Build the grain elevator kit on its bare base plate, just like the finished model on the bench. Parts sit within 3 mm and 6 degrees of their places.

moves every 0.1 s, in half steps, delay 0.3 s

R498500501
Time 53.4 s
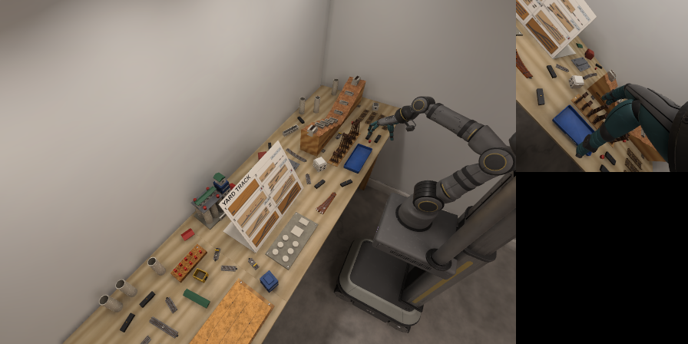C549 R623708476500600500414500551080t513490603i518589604m503590605e682668396

hold
R499502503e502492499
R499502503e502482499
Re502470499
Re504462499
Re504458500
Re503456501
Re503456501
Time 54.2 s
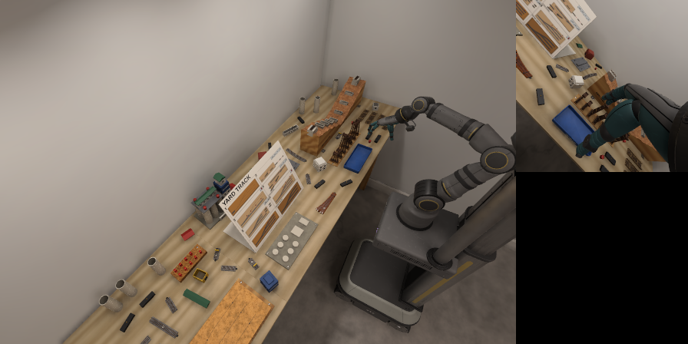C549 R623708476500600500414500551080t513490603i518589604m503590605e683664396

R498500501e501458502
R498498501e501464504
Re501472502
hold
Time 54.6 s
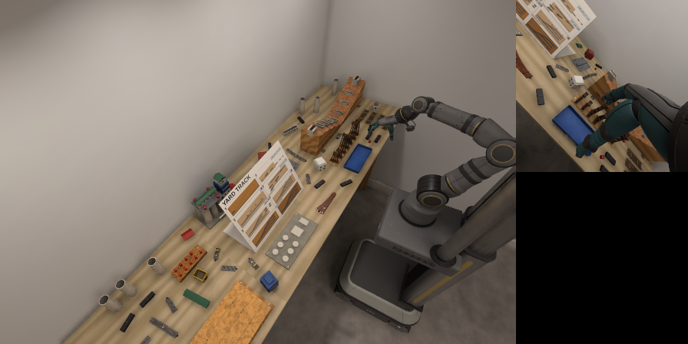C549 R623708476500600500414500551080t513490603i518589604m503590605e683656396

hold
hold
hold
R500496504
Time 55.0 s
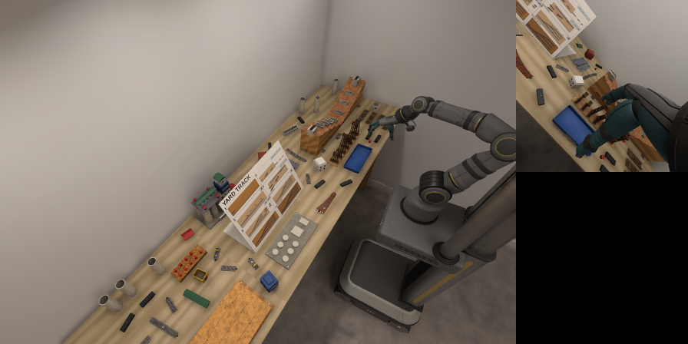C549 R623708476500600500414500551080t513490603i518589604m503590605e683653396

R498490511501504497500
R495480526505508496500
R490466542510514492500
R482452560515518488500e440474512
R472442573518520487500e421468517
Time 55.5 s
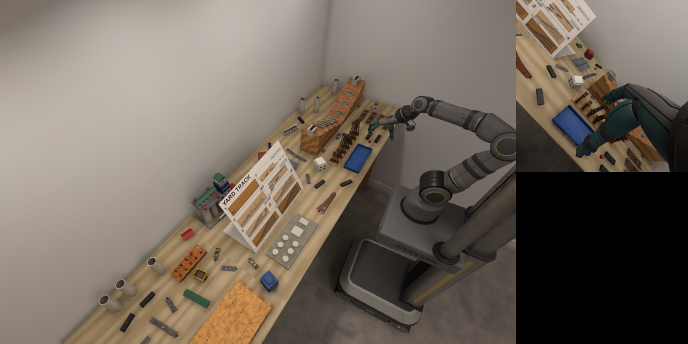C549 R623707477500600501415500552080t513490603i518589604m503590605e682652397

R454436583520522486500e403468526
R436436590520522486500e394474538
R414444596521522488500e387484551
R396458599520518490500
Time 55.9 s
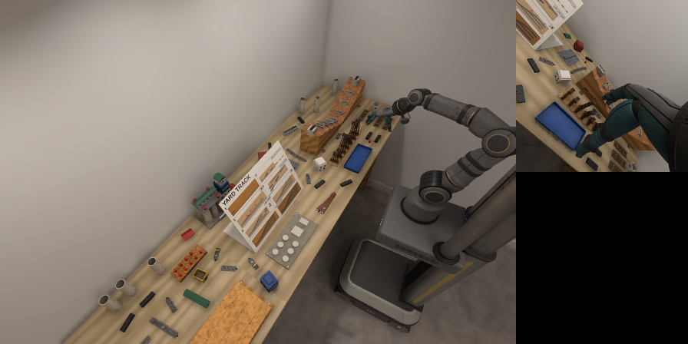C549 R620699487508599509421501561080t513490603i518589604m503590605e670647400

R379478599516514496500
R367502595511512502500e389522587
R362524593507510508500e400536593
R366546587503510514500e415548598
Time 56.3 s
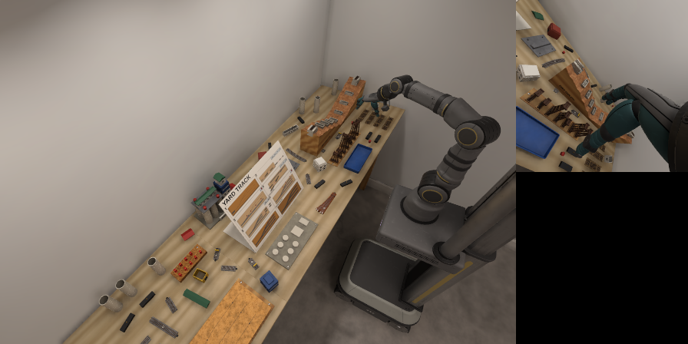C549 R606689504516597518429499570080t513490603i518589604m503590605e650646410

R377560581496508518500e428558598
R393568572493508522500e443564592
R411570565490510525500e457564585
R429566557490510525500e470562573
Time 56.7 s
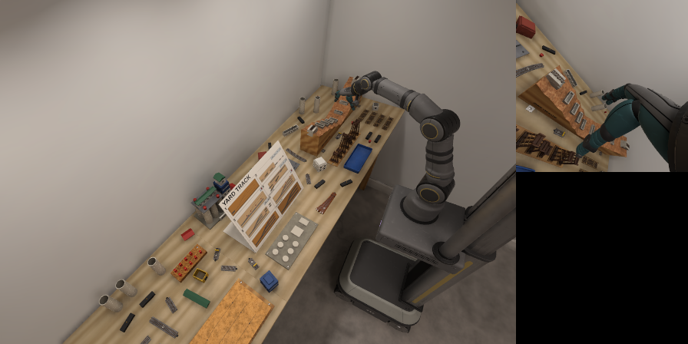C549 R582693520514597520434494574080t513490603i518589604m503590605e633653427

R447558548489510523500e480556561
R463546538493508520500e488546547
R476534528493506515500
R487520518497504510500
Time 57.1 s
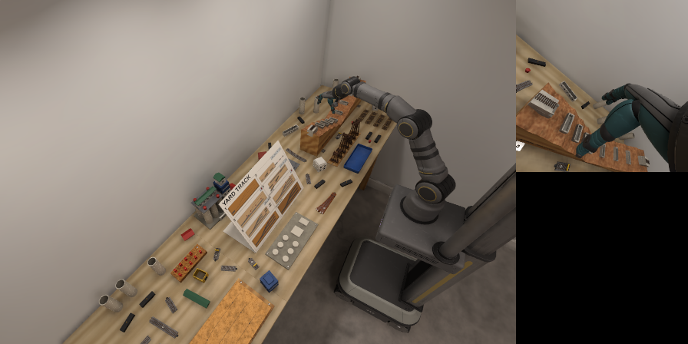C549 R566705530501599514439490579080t513490603i518589604m503590605e627664441

hold
hold
hold
B500499500
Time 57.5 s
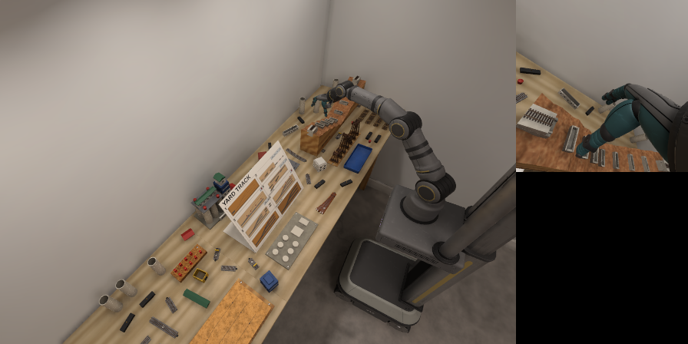C549 R562711535494599510443488581080t513490603i518589604m503590605e626669445

B501494499
B504486498
B506477497
B508468497
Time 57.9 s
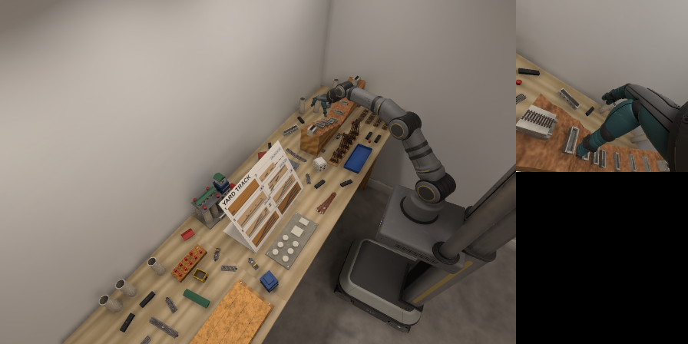C549 R562711535493599510443488581080t513490603i518589604m503590605e626669446

B510460496
B512452494
B514446493
B515440493
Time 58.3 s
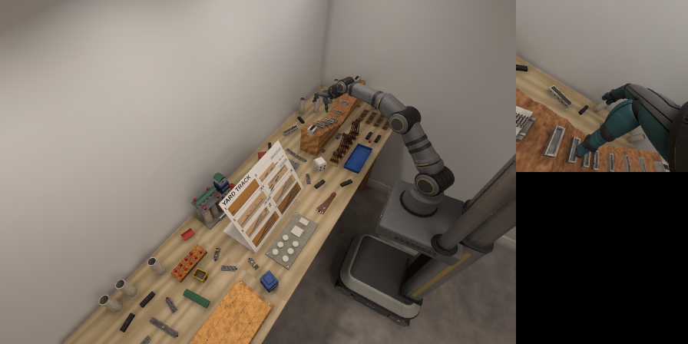C549 R567711548493599511444488582080t513490603i518589604m503590605e630669458

B516435493
B517432492
B518430491
B518428491
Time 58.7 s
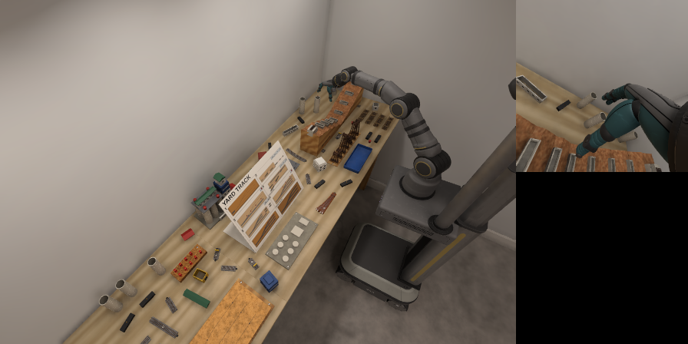C549 R577711574494599511446488583080t513490603i518589604m503590605e638669483

B518428492
B517430492
B516433492
B516436492
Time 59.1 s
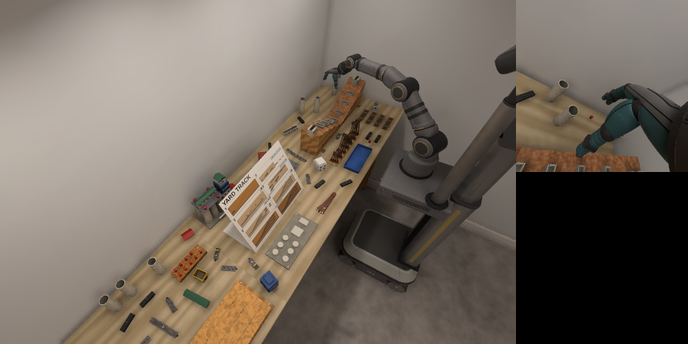C549 R591711606494599511448488584080t513490603i518589604m503590605e649669512

B515441493
B514447494
B512454494
B510461495
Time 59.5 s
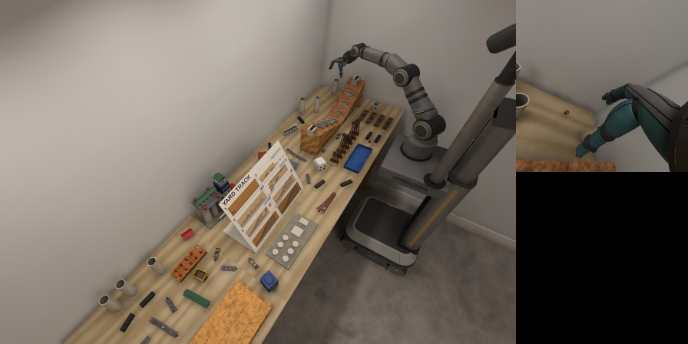C549 R604711634494599511449488585080t513490603i518589604m503590605e660669539

B507469496
B505478498
B503487499
hold
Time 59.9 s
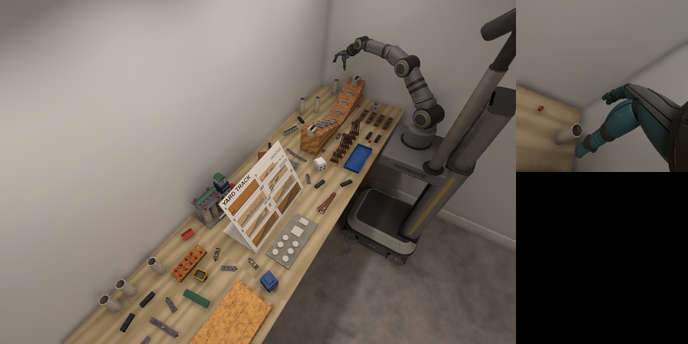C549 R612712651494599511451488586080t513490603i518589604m503590605e667669556

hold
hold
hold
hold
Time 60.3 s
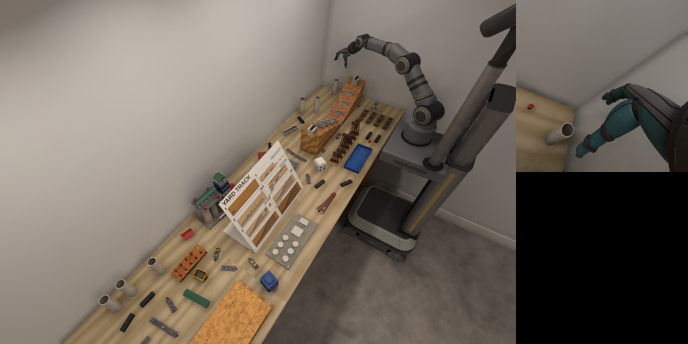C549 R614711654494599511451488586080t513490603i518589604m503590605e668669559

R498520505t500504501i500496501m500496500
R496544512t500510501i500490501m500490500
R491584522t500511501i500488501m500488500
R489610528t500513500i500488500m500488500
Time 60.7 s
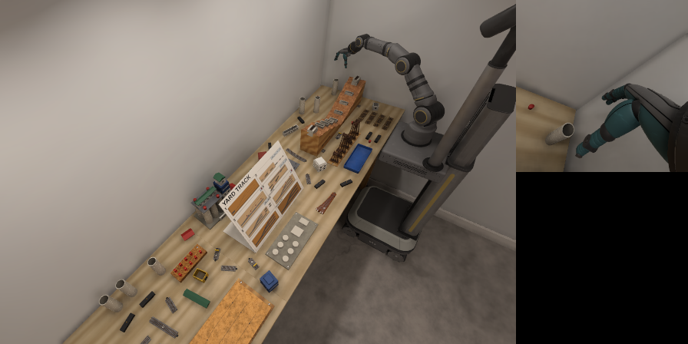C549 R613712654494599511451488586080t513490604i518588605m503589605e668669559

R491608522t500508500i500494500
R494586513500502500500t500504500i500498500m500498500
R500548504t500502500i500499500m500498500
Rt500502500i500500499m500499500
